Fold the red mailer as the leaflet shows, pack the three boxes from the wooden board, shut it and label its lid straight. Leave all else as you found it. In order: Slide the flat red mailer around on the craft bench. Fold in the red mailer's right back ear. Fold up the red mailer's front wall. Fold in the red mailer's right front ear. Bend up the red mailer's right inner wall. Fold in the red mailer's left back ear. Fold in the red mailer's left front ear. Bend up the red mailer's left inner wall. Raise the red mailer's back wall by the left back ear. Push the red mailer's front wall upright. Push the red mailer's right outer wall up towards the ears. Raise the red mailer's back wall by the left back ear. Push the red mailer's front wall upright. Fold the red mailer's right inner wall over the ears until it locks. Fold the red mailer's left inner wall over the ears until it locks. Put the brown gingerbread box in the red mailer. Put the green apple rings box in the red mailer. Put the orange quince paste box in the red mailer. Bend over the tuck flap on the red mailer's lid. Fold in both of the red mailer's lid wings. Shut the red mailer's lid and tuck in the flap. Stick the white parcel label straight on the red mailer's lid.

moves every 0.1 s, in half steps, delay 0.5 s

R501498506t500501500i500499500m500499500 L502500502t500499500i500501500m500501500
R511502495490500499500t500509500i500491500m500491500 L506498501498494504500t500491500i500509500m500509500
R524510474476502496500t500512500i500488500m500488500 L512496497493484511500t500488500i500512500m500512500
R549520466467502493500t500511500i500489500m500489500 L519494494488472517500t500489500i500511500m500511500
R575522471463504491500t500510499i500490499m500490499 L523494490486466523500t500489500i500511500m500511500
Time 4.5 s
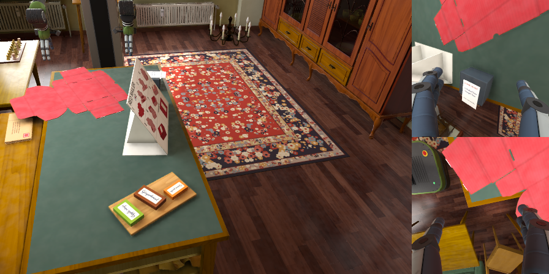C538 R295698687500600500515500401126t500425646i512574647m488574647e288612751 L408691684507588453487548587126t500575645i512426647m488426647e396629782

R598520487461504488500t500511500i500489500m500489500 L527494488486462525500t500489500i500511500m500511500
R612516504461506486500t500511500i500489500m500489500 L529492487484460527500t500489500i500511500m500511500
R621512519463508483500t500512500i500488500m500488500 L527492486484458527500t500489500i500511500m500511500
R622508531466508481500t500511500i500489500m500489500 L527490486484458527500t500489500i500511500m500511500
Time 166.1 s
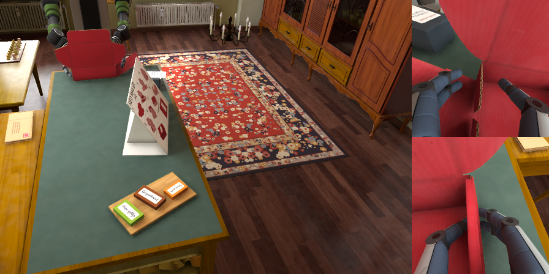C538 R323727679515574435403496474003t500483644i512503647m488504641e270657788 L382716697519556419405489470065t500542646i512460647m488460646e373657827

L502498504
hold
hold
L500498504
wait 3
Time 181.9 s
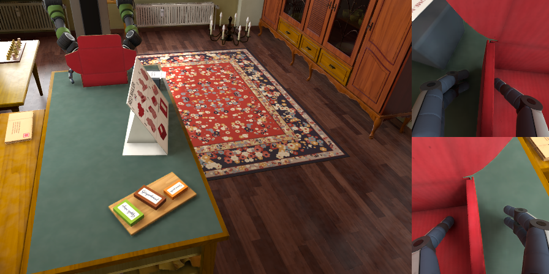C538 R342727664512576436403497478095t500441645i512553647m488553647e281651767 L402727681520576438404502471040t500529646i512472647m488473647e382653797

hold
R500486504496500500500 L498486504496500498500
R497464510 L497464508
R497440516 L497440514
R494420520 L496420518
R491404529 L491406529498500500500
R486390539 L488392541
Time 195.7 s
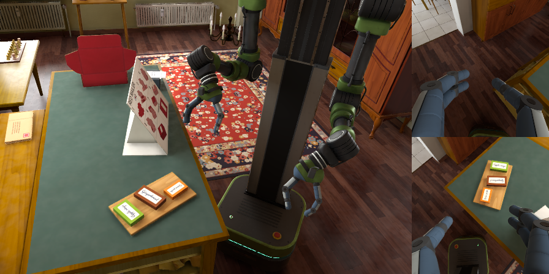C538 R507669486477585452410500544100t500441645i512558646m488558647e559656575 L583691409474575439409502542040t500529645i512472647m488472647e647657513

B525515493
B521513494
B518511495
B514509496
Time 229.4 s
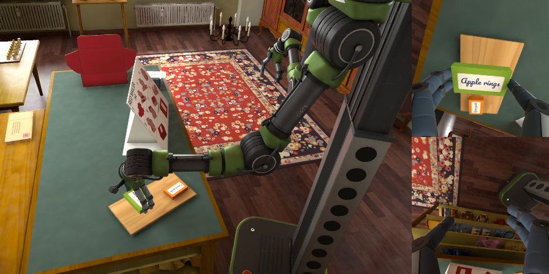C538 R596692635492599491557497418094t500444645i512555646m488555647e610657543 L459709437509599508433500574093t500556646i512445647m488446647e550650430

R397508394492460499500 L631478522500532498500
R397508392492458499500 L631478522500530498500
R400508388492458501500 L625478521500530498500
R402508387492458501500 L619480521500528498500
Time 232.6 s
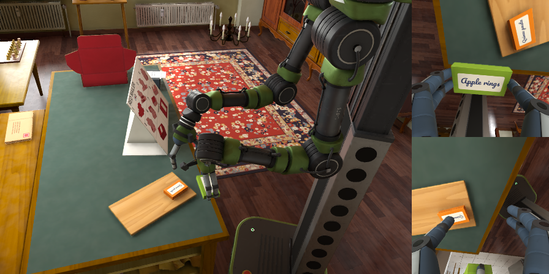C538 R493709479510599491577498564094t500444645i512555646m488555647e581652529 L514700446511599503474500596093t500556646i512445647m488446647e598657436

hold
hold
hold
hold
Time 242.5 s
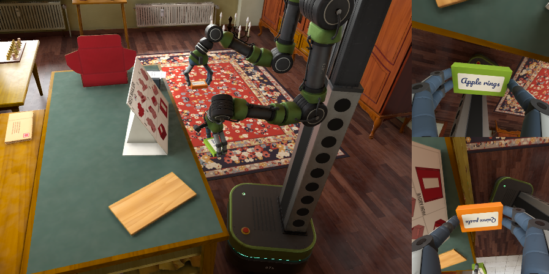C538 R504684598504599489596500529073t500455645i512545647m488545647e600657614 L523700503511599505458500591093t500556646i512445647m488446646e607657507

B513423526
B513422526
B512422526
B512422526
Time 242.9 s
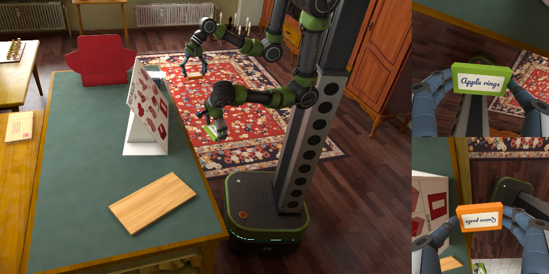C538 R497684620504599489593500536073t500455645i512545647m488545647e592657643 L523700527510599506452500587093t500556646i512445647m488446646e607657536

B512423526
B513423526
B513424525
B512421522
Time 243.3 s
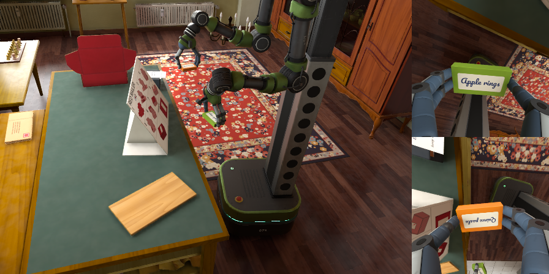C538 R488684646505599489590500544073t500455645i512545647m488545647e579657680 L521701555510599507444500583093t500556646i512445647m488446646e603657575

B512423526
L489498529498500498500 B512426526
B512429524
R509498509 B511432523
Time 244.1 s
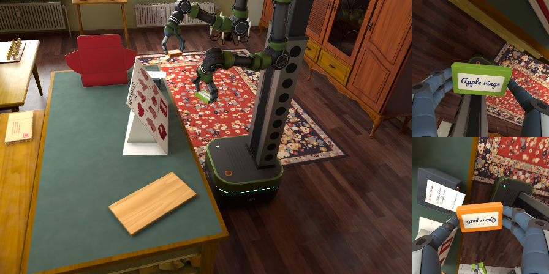C538 R467684686507599490583500556072t500455645i512545647m488545647e557657729 L513701600509599508433500575093t500556646i512445647m488446646e595656628

B509445519
B508447517
B508449518
B507450516
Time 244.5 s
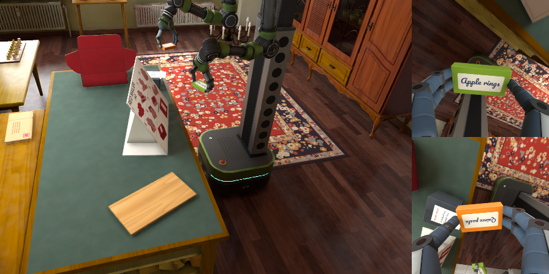C538 R458683704507599491579500561072t500455645i512545647m488545647e543657753 L509700622508599509429499570093t500556646i512445647m488446646e587656655

B505455512
B504463511
B505470511
B505474510
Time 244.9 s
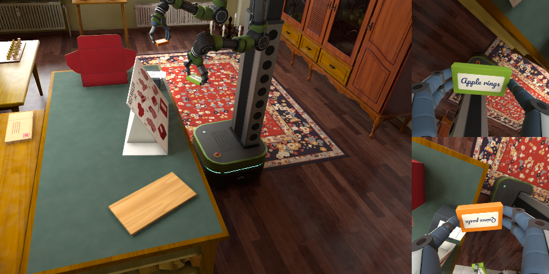C538 R444684721509599490576500565072t500455645i512545647m488545647e527657775 L500700641509599509425501566093t500556646i512445647m488446646e578656680

B505477509
B504480507
B502484505
B501488504
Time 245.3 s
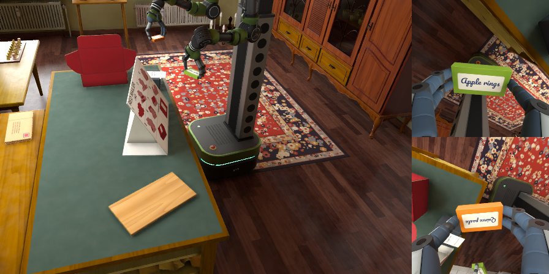C538 R438683732508599491573500568072t500455645i512545647m488545647e517657788 L497700655508599510422500563093t500556646i512445647m488446646e570657695

B501492503
hold
B500497502
B500495504
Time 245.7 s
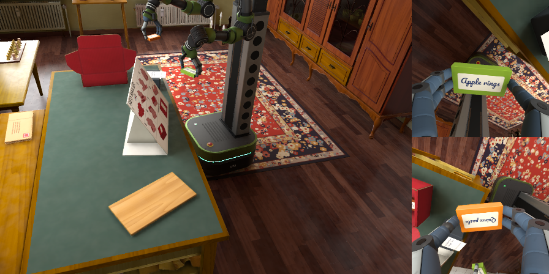C538 R432684736509599491571500570072t500455645i512545647m488545647e511657795 L493700660508599510421500561093t500556646i512445647m488446646e566656703

B500489509
B501484512
B501479516
B502475520
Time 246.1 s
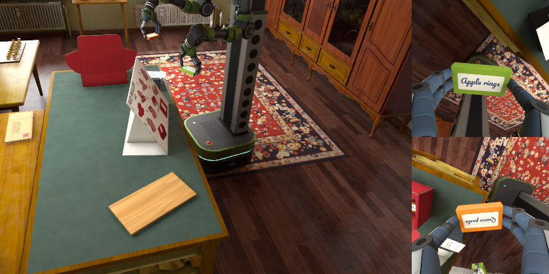C538 R431684738509599491571500570072t500455645i512545647m488545647e510657796 L492700663507599510420500560093t500556646i512445647m488446646e565657705

B502471524
B502466527
B502462530
B503458533
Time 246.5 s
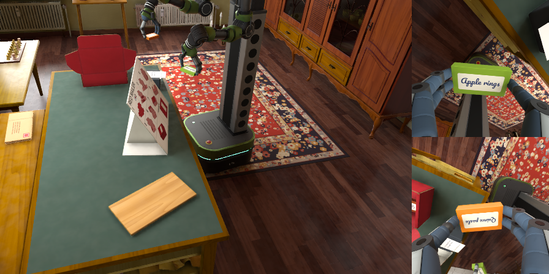C538 R431684738509599492569500572072t500455645i512545647m488545647e507657799 L493700664507599511419500559093t500556646i512445647m488446646e565657708

B504455536
B504451539
B504447543
B504444545
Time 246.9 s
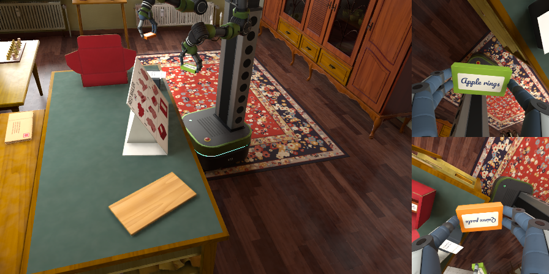C538 R425684741509599493564500577072t500455645i512545647m488545647e496657808 L493700672506599511415500552093t500556646i512445647m488446646e561657723

B505441548
B506438550
B506435552
B506433554
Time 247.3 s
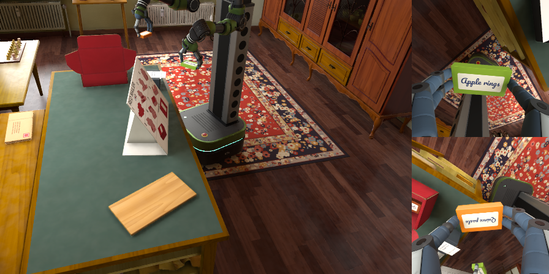C538 R418684745510599494555500583072t500455645i512545647m488545647e480657819 L493700683505599511410500543093t500556646i512445647m488446646e554657742

B506431556
B507429557
B507427558
B507426559
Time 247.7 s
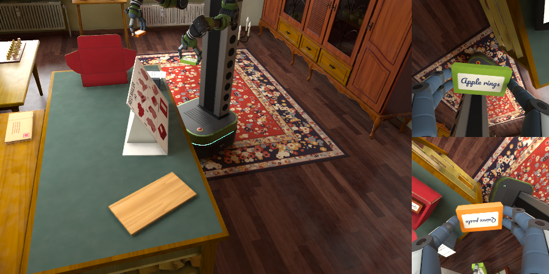C538 R409684747511599495545500589072t500455645i512545647m488545647e464657828 L491700695504599512405500532093t500556646i512445647m488446646e546657758

B507425561
B508424561
B508423562
B507423562
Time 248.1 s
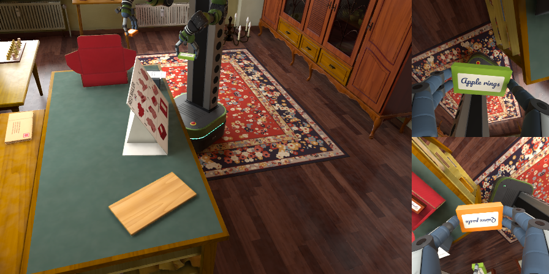C538 R397684749512599497530500595072t500455645i512545647m488545647e439657837 L486700711502599512401500516093t500556646i512445647m488446646e531657782

B507423562
B508424561
B508424561
B507425561
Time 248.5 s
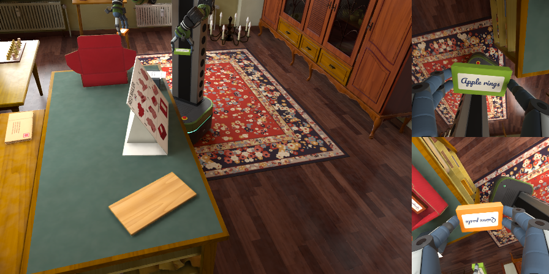C538 R382684749512599499511500599072t500455645i512545647m488545647e403657843 L477700728499599512400500497093t500556646i512445647m488446646e504657809

B507426560
B507428558
B506429556
B506431555
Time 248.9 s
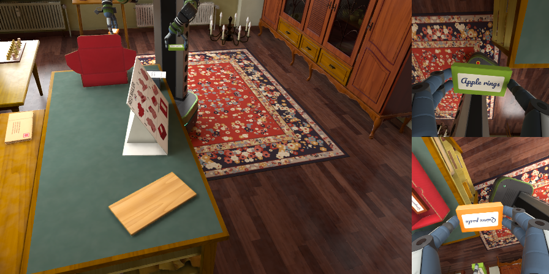C538 R370684747512599501495500600072t500455645i512545647m488545647e380657843 L468700741497599512402500481093t500556646i512445647m488446646e485657823

B507433554
B506436552
B505440549
B504443546
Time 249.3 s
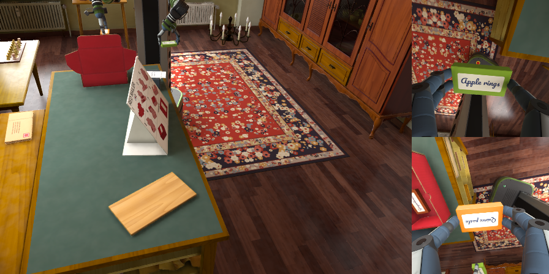C538 R358684742512599503478500598072t500455645i512545647m488545647e351657839 L455700753495599512406500465093t500556646i512445647m488446646e458656837

B504445544
B504448542
B505452539
B504455536
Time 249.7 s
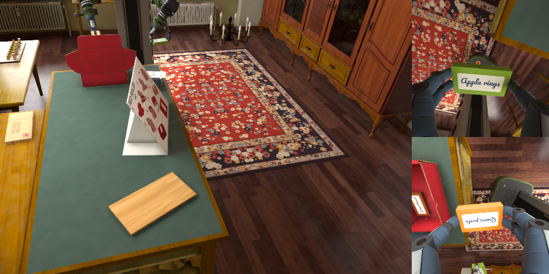C538 R346684735512599505462500592072t500455645i512545647m488545647e320657829 L439700763494599510414500449093t500556646i512445647m488446646e425656847

B503459532
B502463529
B502468526
B501472523
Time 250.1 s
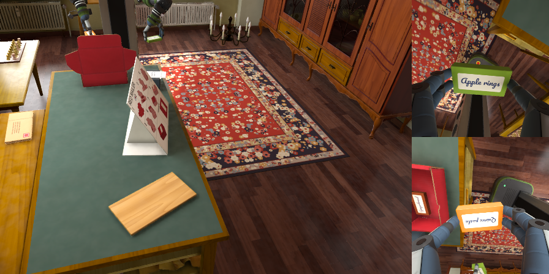C538 R340684730511599506452500588072t500455645i512545647m488545647e306657820 L429700768492599510420500440093t500556646i512445647m488446646e410657847

B501477519
B501481515
B501486511
B500490508
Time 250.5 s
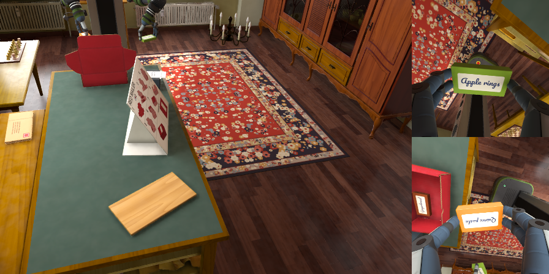C538 R334683724510599507443500582072t500455645i512545647m488545647e290657809 L419700771492599509427500432093t500556646i512445647m488446646e390657848

hold
hold
hold
hold
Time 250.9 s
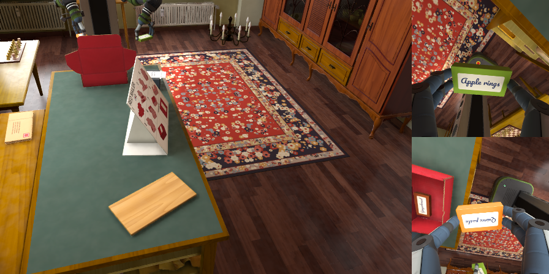C538 R332684720510599508439500579072t500455645i512545647m488545647e284657804 L415700772491599509430500428093t500556646i512445647m488446646e382657848

hold
hold
hold
hold
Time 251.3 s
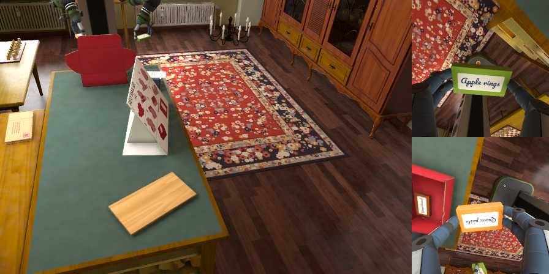C538 R331684720510599508438500578072t500455645i512545647m488545647e283657804 L413700773491599508431500427093t500556646i512445647m488446646e380657848

hold
R504500502 L500502500
R503506488 L488502475500506500500
R500512474 L473504445500512500500
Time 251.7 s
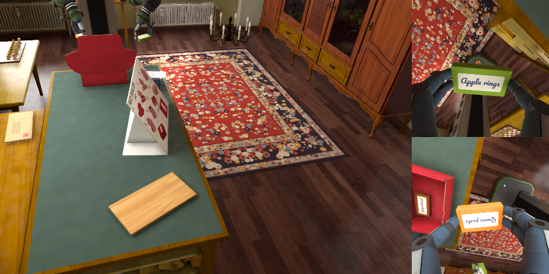C538 R332684720510599508438500578072t500455645i512545647m488545647e283657804 L414700772491599508431500428093t500556646i512445647m488446646e380657848

R499518462500498500500 L458506410500518500500
R498520454 L444508384500522500500
R499524448 L438508370500524500500
R499524442500498500500 L432508365498526502500
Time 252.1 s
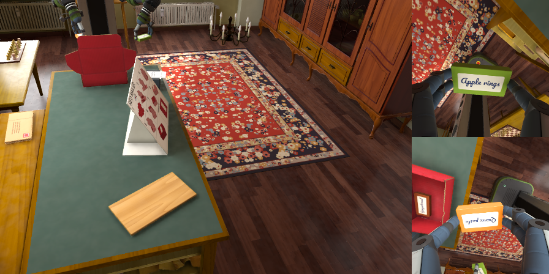C538 R332684720510599508438500578072t500455645i512545647m488545647e283657804 L413700773491599508431500427093t500556646i512445647m488446646e380657848

R497526440 L430506365498526502500
R498526436498498500500 L430506363498526502500
R498528436498498500500 L430506363498526500500
R498528436 L432506363498526500500
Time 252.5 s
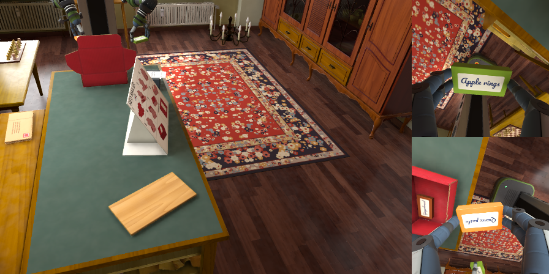C538 R331686714510599508437500578072t500455645i512545647m488545647e285657799 L407701759492599510425501434093t500556646i512445647m488446646e388657839

R498528436500498500500 L432506363498528500500
R498528436 L432506363498528502500
R497526442500496500500 L432504363498528502500
R499522446 L432504365498526502500
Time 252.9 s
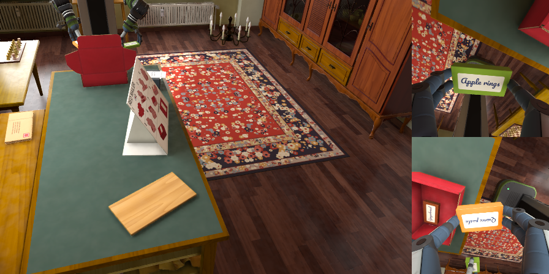C538 R331690704510599508436500577072t500455645i512545647m488545647e288656792 L396702737493599511416500446093t500556646i512445647m488446646e393656822

R498520452 L439504378498524500500
R500518458 L447502397498520500500
R501512470 L466502433
L483500466
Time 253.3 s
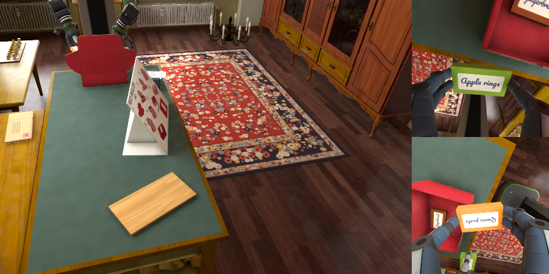C538 R330694695510599508436500577072t500455645i512545647m488545647e290655786 L386703718495599512410501457093t500556646i512445647m488446646e394651806

L495500491
R502500502
hold
hold
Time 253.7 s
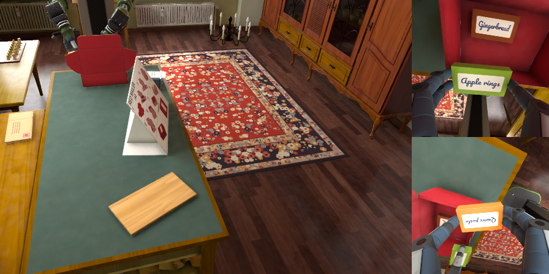C538 R329698685510599508435500576072t500455645i512545647m488545647e291653777 L375704696497599512404500471093t500556646i512445647m488446646e392636780

hold
hold
R504502502 L504500504
R506502503 L506502505
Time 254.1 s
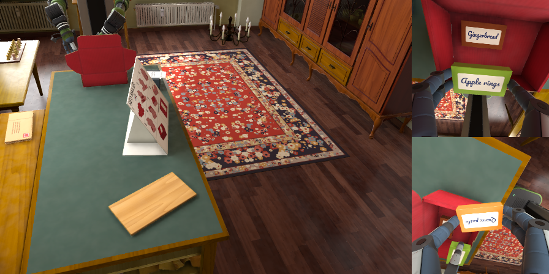C538 R329698684510599508435500576072t500455645i512545647m488545647e291653777 L374703693497599512404500472093t500556646i512445647m488446646e391635779

hold
L506502505
hold
hold
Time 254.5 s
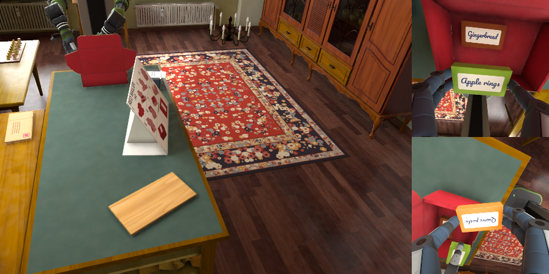C538 R329698684510599508435500576072t500455645i512545647m488545647e291653777 L374704693497599511404500472093t500556646i512445647m488446646e391635779

L502500504
hold
hold
hold
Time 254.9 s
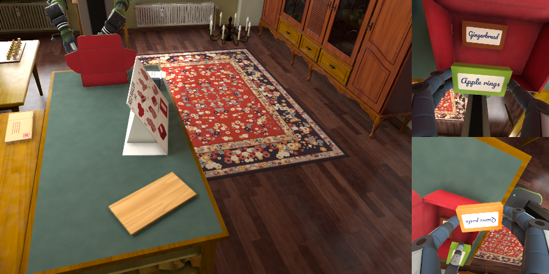C538 R330699684510599508435500576072t500455645i512545647m488545647e292653777 L374704693497599511404500472093t500556646i512445647m488446646e392635779

Re493506491 Le487496485
Re493514491 Le487504485
Re493522489 L502498504e487514487
R502498502e493526489 Le485520489
Re493532487 Le487524489
Re495536486 Le485530489
Re495542486 Le487534487
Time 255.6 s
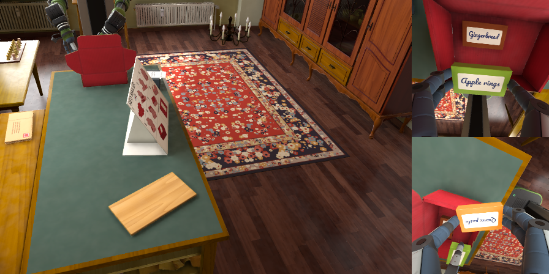C538 R330699684510599508435500576072t500455645i512545647m488545647e292653777 L374704693497599511404500472093t500556646i512445647m488446646e392636779

Re495546484 Le485540487
Re496548482 Le487542485
Re496550480 Le487544485
Re496550478 Le488544483
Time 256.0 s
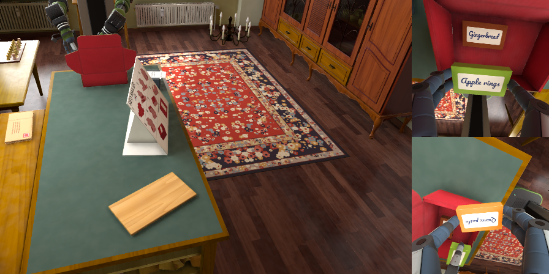C538 R330698684510599508435500576072t500455645i512545647m488545647e292656776 L374704693497599511404500472093t500556646i512445647m488446646e392640780

Re496550478 Le488542481
Re496548478 Le488540479
Re496548476 L502500502e488538479
Re496548476 Le488538477
